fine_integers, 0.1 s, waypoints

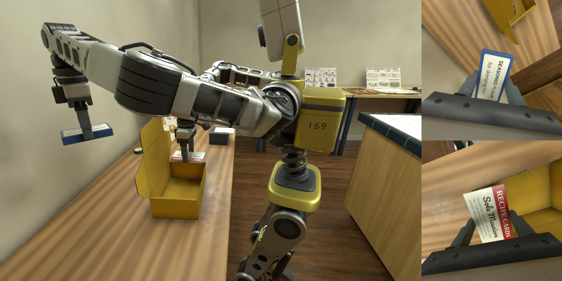R 368 88 133, 0 0 -100, -25 97 0, 75. L 467 406 333, 1 0 -100, -87 50 0, 56. Base. Camera -32 717 517, 40 -83 -40, -90 -43 -1
36847,8820,13316,3914,-31139,71,7495,46655,40599,33293,-15719,27117,23,5601,0,0,0

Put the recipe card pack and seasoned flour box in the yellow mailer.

36397,12588,12516,5473,-30949,-36,6533,44316,36180,33293,-12350,28920,-11,4686,-15,2,3
